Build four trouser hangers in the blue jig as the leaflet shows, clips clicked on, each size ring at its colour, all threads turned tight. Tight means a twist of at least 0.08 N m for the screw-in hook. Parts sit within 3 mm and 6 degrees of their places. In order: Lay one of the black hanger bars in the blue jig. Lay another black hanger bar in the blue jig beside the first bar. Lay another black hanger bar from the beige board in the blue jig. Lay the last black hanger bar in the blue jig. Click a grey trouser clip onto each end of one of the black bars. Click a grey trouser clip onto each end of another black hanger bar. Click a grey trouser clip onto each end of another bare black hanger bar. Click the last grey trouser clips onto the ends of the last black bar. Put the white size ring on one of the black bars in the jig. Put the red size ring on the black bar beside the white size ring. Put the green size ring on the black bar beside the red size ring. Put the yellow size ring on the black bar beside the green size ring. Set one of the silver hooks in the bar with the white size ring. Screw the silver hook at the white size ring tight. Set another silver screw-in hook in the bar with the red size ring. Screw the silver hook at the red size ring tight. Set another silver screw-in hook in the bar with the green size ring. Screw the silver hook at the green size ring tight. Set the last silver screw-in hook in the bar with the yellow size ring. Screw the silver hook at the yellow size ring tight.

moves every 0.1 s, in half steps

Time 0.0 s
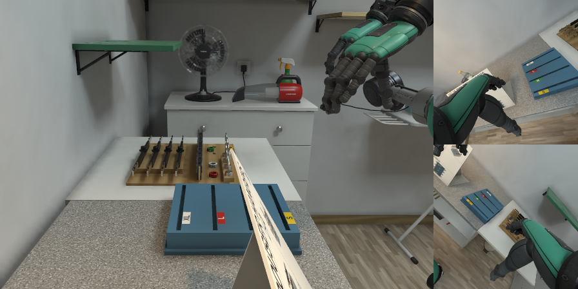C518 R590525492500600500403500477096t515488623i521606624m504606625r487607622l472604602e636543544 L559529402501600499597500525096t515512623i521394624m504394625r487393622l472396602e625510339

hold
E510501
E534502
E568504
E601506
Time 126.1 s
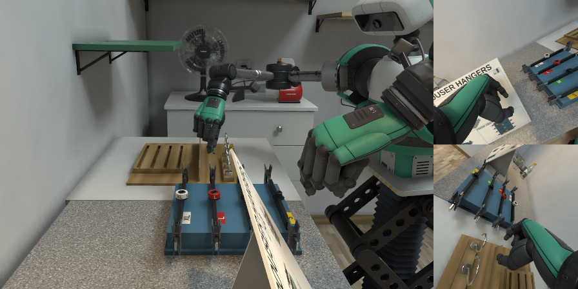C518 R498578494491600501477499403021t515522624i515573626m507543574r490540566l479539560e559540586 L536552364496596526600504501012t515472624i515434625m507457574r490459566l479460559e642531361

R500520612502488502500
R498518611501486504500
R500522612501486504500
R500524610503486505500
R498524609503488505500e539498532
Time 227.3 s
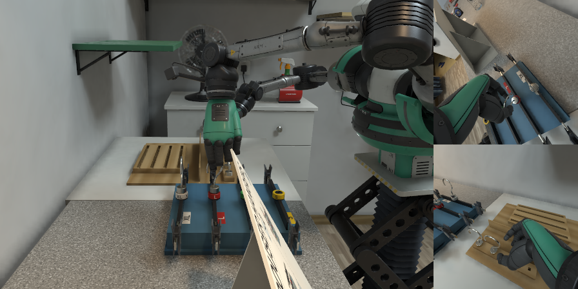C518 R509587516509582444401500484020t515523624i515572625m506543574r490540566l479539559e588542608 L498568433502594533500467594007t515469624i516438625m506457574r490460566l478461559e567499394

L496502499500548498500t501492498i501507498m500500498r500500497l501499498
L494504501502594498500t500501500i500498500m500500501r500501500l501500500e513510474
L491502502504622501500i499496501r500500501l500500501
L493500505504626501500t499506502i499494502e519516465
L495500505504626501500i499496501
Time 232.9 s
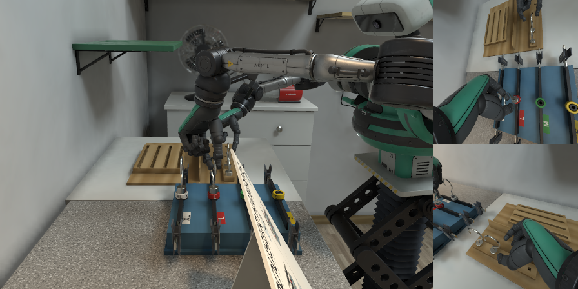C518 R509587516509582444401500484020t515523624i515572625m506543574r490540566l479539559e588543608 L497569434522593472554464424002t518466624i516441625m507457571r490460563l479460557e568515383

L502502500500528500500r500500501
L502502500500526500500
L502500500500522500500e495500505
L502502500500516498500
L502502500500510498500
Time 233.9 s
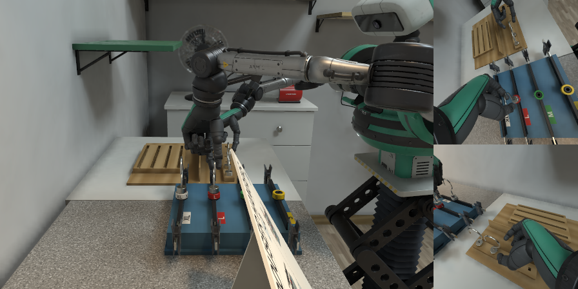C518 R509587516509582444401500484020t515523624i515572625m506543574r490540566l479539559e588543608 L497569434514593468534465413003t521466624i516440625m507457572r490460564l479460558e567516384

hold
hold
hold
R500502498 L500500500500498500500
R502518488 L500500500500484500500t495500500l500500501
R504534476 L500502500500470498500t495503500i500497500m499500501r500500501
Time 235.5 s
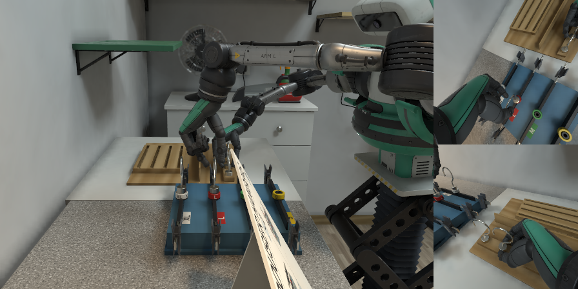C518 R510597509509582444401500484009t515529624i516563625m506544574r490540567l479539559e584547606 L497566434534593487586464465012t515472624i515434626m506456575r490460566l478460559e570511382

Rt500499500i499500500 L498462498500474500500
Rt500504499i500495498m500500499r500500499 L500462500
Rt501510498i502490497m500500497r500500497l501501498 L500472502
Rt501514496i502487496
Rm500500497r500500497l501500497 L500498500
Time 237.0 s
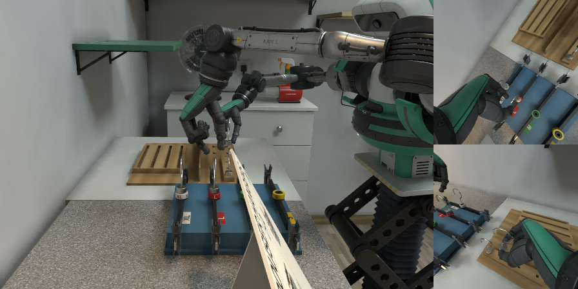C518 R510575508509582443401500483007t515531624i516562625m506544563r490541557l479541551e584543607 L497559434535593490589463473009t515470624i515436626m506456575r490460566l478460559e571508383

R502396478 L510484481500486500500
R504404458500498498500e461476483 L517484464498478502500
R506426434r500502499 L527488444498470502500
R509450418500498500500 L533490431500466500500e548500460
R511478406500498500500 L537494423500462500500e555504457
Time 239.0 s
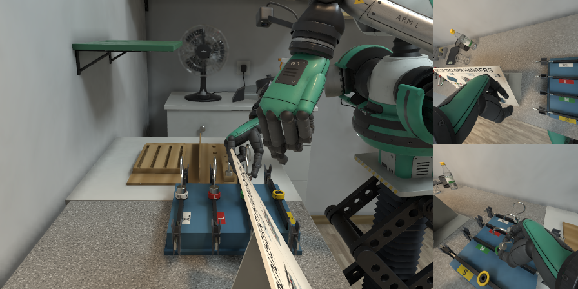C518 R518576438512582444402500479008t515531624i516562625m506545562r490543556l478542551e547549556 L526542378526594522571466562009t515470624i515436626m506456575r490460566l478460559e608520360

hold
hold
L500500498
hold
Rt503513496
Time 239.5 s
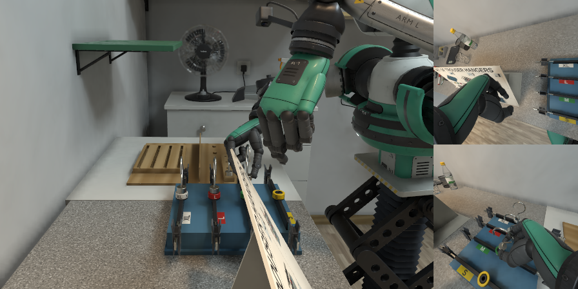C518 R518576438511582444402500480008t515531624i516562625m506545562r490543556l478542551e547549556 L526542377526594523570465562009t515470624i515436626m506456575r490460566l478460559e608520360

hold
R500500498
R500506488504500501500
R502512480506502503500
R501514482
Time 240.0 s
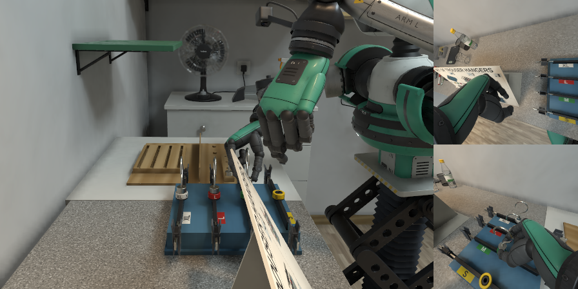C518 R518578436510583445402499480008t517531624i516562625m506545562r490543556l478542551e546549553 L526542378526594523570465562009t515470624i515436626m506456575r490460566l478460559e608520360

R499512492e499498492
R500512500
R500510502
R502514502
R500512500500498498500
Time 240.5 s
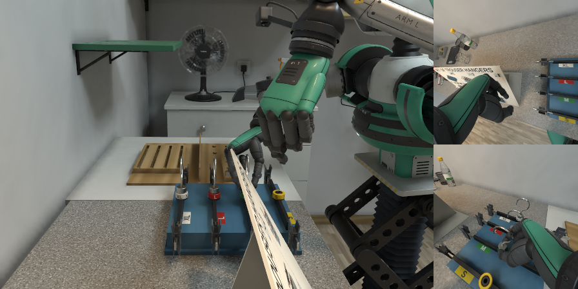C518 R518581435510583445402499480008t517531624i516562625m506545562r490543556l478542551e546549552 L526542378526594523570465562009t515470624i515436626m506456575r490460566l478460559e608520360

hold
R500502500500502500500
R504502501500516500500t500513496
R506502499500532500500
R506502499500542500500
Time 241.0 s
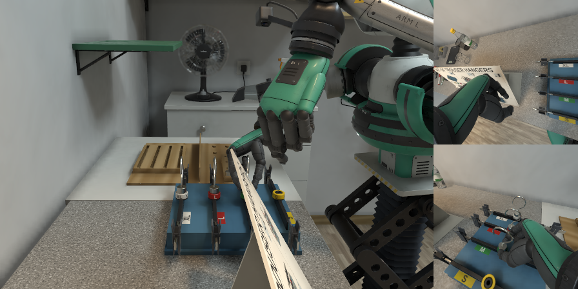C518 R518581435503583444400499494008t516531624i516562625m506545562r490543556l478542551e547551551 L526542378526594523570465562009t515470624i515436626m506456575r490460566l478460559e608520360

R506502499502542500500e497504461
R504502499502542500500
R504502499500542500500
R504502499500544500500
R506502499500540500500e501502449
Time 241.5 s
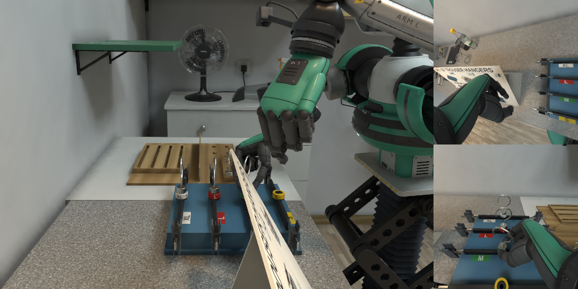C518 R518581435482583447405499530008t516531624i516562625m506545562r490543556l478542551e546553540 L526542378526594523570465562009t515470624i515436626m506456575r490460566l478460559e608520360

R504502499502526500500
R500502500502512500500
hold
hold
hold
Le502488502
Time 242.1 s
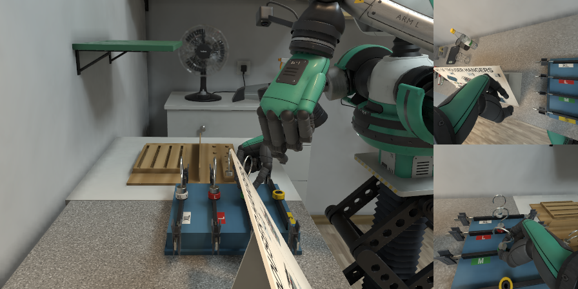C518 R518581435477583449408498538008t516531624i516562625m506545562r490543556l478542551e546552535 L526542378526594523570466562009t515470624i515436626m506456575r490460566l478460559e608520360

L500500502e506482503
Le508476503
L500498502500502500500e508478503
L498500502e503478505
L498502502e507476505
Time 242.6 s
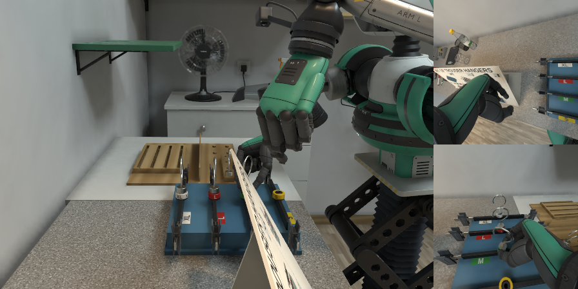C518 R518581435477583449408498538008t516531624i516562625m506545562r490543556l478542551e546552535 L526542378526594523571465562009t515470624i515436626m506456575r490460566l478460559e609515361

Le507476505
hold
hold
hold
R500500500t501508498i501492498
R500498500t500502500i500498500
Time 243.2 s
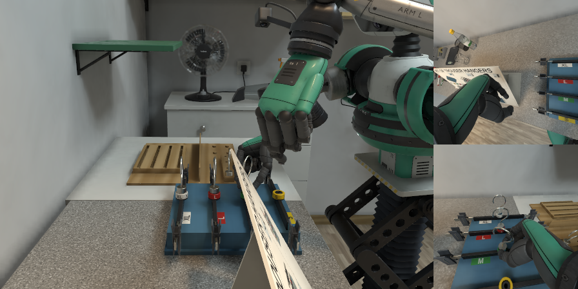C518 R518581435477583449408498538008t516531624i516562625m506545562r490543556l478542551e546552535 L526542378526594523571466562009t515470624i515436626m506456575r490460566l478460559e610512361

Rt500499500i500501500
R500498500t500499500i500501500
Rt500498500i500502500
R500496502t500501500i500499500 Lt500502500i500498500
R504482511t500497500i500502500 Lt500504500i500495500
R509468520t500494500i500506500m500499505r500500503l500500502 Lt500504500
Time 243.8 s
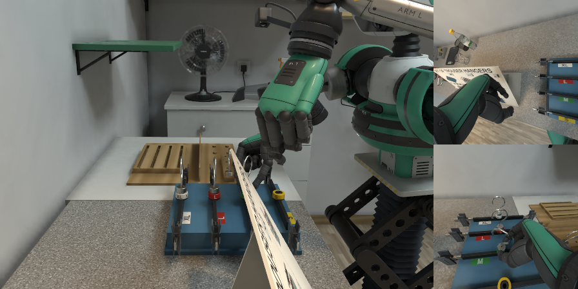C518 R519580436477583449408498538011t516529624i516564626m506545562r490543556l478542551e546552536 L525542377526594523571466562011t515472624i515435626m506456575r490460566l478460559e610512361

R511456527i499507500m500499506r500498506l500499503
R513448529m500500506r500499504l501497504 L502504502
R507434526500498500500t499498500m500500506r500498505l501498505e492470521 L501524506500496500500
R500424522500494500500m500499505r500499504l500500503e492464519 L499548514500488500500e495528493
R492426531500490500500m500499504r500498503l500500503e493468535 L496554530500478498500e487528495
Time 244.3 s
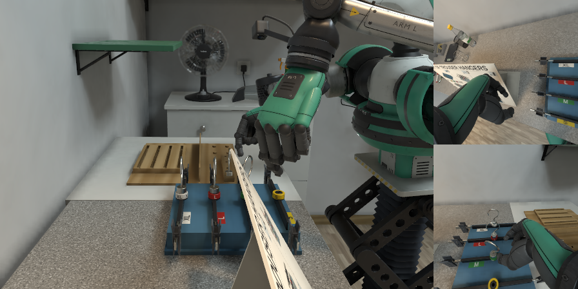C518 R520563443479583448407498536020t515522624i515571626m506544572r490541564l478540557e545546541 L525549380525594524567465566015t515474624i515432626m506456575r490460566l478460559e610515361

R489440547500486498500r500500502e498480555 L496546544500468500500e480514500
R487458557500484500500r500500502e504490568 L494530554500464500500e475496505
R487472559498482500500m500500501l500500501e511498573 L493516558500462500500e472486509
R489484557498482500500e515504574 L494508556500462500500e467480512
R487492557500482500500e519508575 L494504554500462500500e465480514
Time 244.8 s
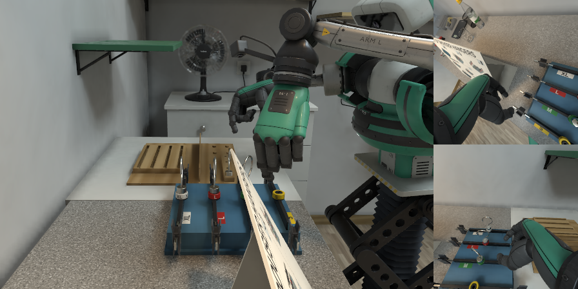C518 R518555457487583445402499522020t515522624i515571626m507543574r490540566l478539559e546544558 L523555394516594530543466584015t515474624i515432626m506456575r490460566l478460559e604514362

R486498563500482500500e526508580 L492502553500462500500
R483498570500480500500 L492500555500462500500
R484500574498478498500 L494498556500462500500
R484500576498476498500 L493498558500462500500
R484500576500476500500 L494498556502462500500
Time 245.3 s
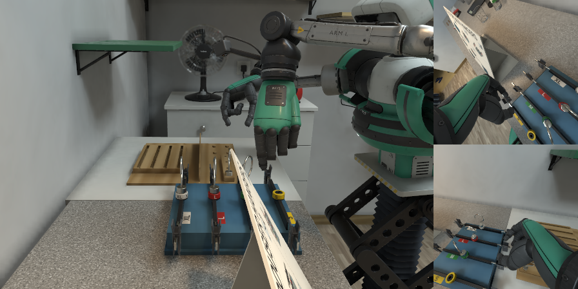C518 R514555475498583444400500503020t515522624i515571626m507543574r490540566l478539559e555546579 L521555408505594533513466593015t515474624i515432626m506456575r490460566l478460559e594507368

R482498574500478500500 L494498556502462500500
R486500566498480500500 L494500554500464500500
R487504561498482500500 L494500556500464500500
R487512557500482500500e543496545 L494500556502462500500e464472538
R488520555500482500500 L494502556502462500500e468466543
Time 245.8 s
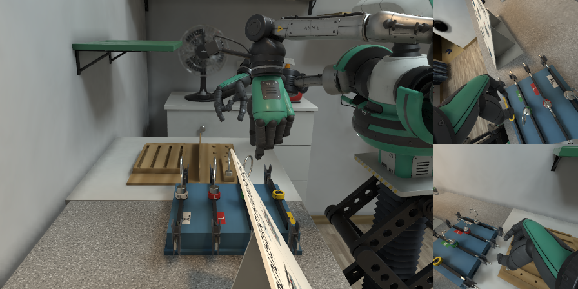C518 R510556491508583444401500485020t515522624i515571626m507543574r490540566l478539559e567546594 L518555423493594534481466592015t515474624i515432626m506456575r490460566l478460559e584500376

R488534555500482500500 L494506556500462500500e467470545
R488552553500484500500 L494510554500464500500e466480542
R490576543500488500500 L494512544500472500500
R495594529500492500500 L495514529502482500500
R497602514 L499512514502490500500
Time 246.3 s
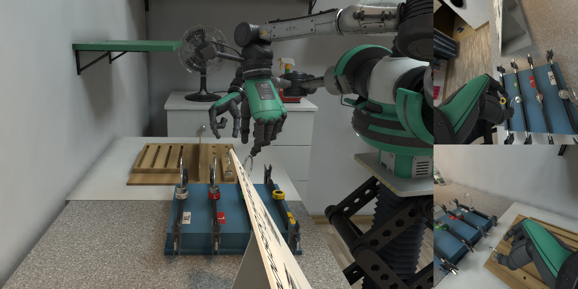C518 R508574502515582445403500474020t515522624i515571626m507543574r490540566l478539559e577550601 L516558434485594531459466585015t515474624i515432626m506456575r490460566l478460559e577496385

R499594504500498500500
R502566498 L500500498
R502534500
R502512500
R500506500
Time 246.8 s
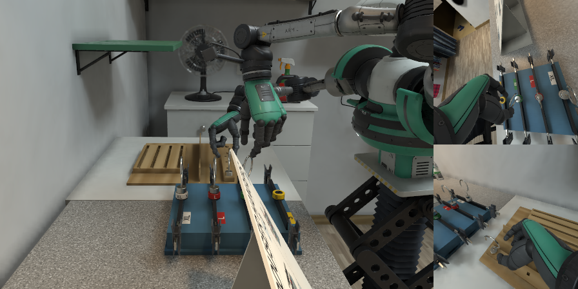C518 R508586502515582445404500474020t515522624i515571626m507543574r490540566l478539559e580554601 L516558434485594531459466584015t515474624i515432626m506456575r490460566l478460559e576496386

hold
hold
hold
L502516500
L502532500t500497500i500504500
L502544500498502500500t500496500i500505499m500500499
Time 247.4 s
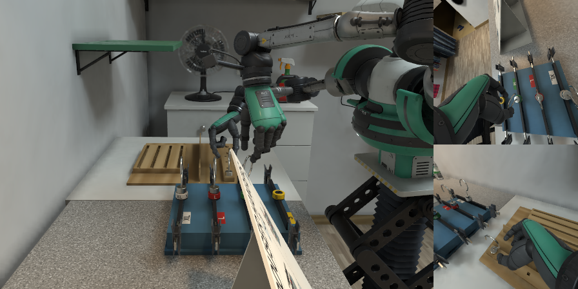C518 R508586502515582445404500474020t515522624i515571626m507543574r490540566l478539559e579554601 L516562433485594531459466584013t515473624i515433626m506456575r490460566l478460559e576497385

L500542500500510500500t501491498i501510497m500500497r500500498l501500499
L498530500500550500500t500499500i500502500m500500499r499500500l500501500e502510490
L494514499500594500500t500496499i500505499r500500499e513506482
L494502501500620500500t500493498i501508498m500500498r500500497l500500498
L494500501500626500500t499501501i499498501m500500501r500500501l500500501
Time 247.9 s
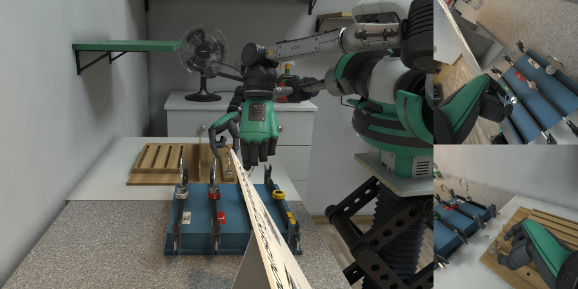C518 R508586502515582445404500474020t515522624i515571626m507543574r490540566l478539559e579554601 L516568434508594533520466592001t516465623i516443623m506456572r490460564l478461558e577500382

L493498503500628502500t499504501i499494501e522522469
R500500500 L493498505500628502500t499506502i499491502r500500502
L495498505500626502500t499504501i499495501e521522473
L499500508500626500500i499496501
L501500508500628500500i500498500
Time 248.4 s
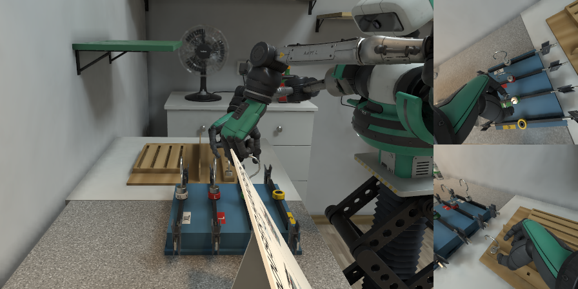C518 R508587502515582445404500474020t515522624i515571626m507543574r490540566l478539559e580554601 L516568434534594507591466522012t515472625i515434626m506456574r490460566l478461560e582506375

L501500508500628500500i500501500e509524483
L501500506500626500500t499499499e502520490
L503498507500626500500i500502499
L507498507502626500500i500502499
L507500505502626500500t499499500e482516507
